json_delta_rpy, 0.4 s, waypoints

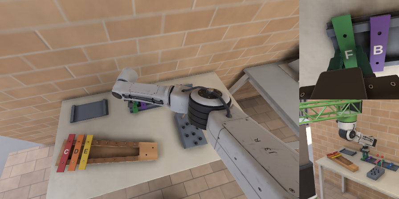R 845 314 808, 0 0 -100, 31 -95 0, 30. Base. Camera 509 198 1423, 51 3 -86, 5 -100 0

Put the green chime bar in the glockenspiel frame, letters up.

{"arm": {"position": {"x": 0.5, "y": 0.3, "z": 12.5}, "rotation": {"roll": 0.0, "pitch": 0.0, "yaw": 0.2}, "grip": 0.00}, "base": {"forward": 0.0, "left": -0.3, "turn_left": 0.0}}
